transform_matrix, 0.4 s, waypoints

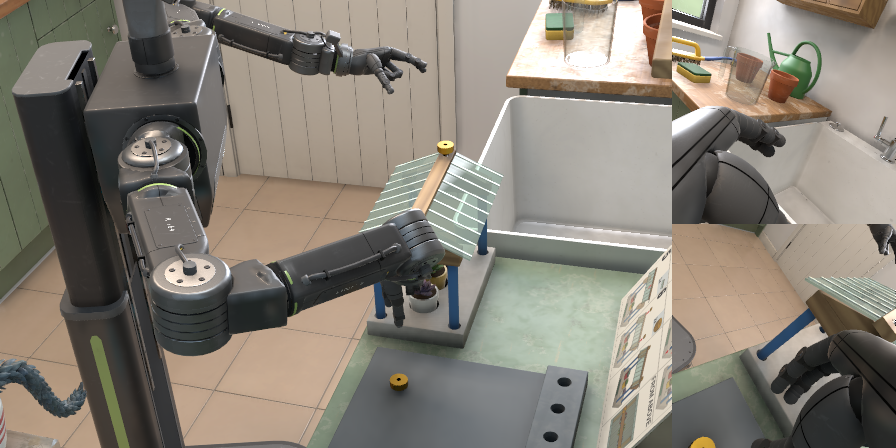R 393 -277 151, 0 0 -100, -11 99 0, 35, tips 12 15 104, 20 63 105, 5 64 105, -9 34 55, -18 32 50. L 447 395 206, 70 -58 -43, -68 -73 -12, 81, tips 13 11 103, 20 -89 104, 5 -90 105, -8 -34 56, -18 -33 51. Base. Camera 385 -1449 1043, -5 84 -53, 100 0 -8
right matrix: -0.994 -0.110 -0.003 0.393 -0.110 0.994 0.003 -0.277 0.003 0.004 -1.000 0.151; gripper: 0.035; thumb: 0.012 0.015 0.104; index: 0.020 0.063 0.105; middle: 0.005 0.064 0.105; ring: -0.009 0.034 0.055; little: -0.018 0.032 0.050
left matrix: 0.241 -0.676 0.696 0.447 -0.373 -0.727 -0.577 0.395 0.896 -0.121 -0.427 0.206; gripper: 0.081; thumb: 0.013 0.011 0.103; index: 0.020 -0.089 0.104; middle: 0.005 -0.090 0.105; ring: -0.008 -0.034 0.056; little: -0.018 -0.033 0.051
base: 0.000 0.000 0.000

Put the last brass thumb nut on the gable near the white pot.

right matrix: -0.993 -0.117 0.000 0.390 -0.117 0.993 -0.004 -0.284 0.001 -0.003 -1.000 0.026; gripper: 0.036; thumb: 0.013 0.015 0.104; ring: -0.009 0.034 0.056
left matrix: 0.240 -0.676 0.697 0.447 -0.373 -0.727 -0.577 0.396 0.896 -0.122 -0.426 0.206; thumb: 0.013 0.010 0.103; middle: 0.006 -0.090 0.105; ring: -0.008 -0.034 0.055
